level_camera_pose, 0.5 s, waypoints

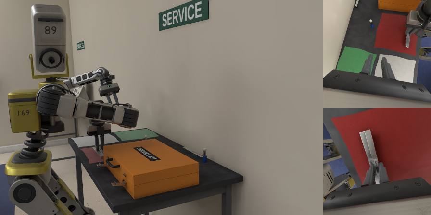R -318 421 1432, 0 100 0, 90 0 43, 12. L -275 239 1685, 35 85 -39, -89 17 -43, 26. Base. Camera 450, 0 16 99, 100 3 0
R421605608500600500590500543012 L431560671535585461411517457026 B500500500

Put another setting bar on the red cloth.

R421606608500600500590500543022 B499500500
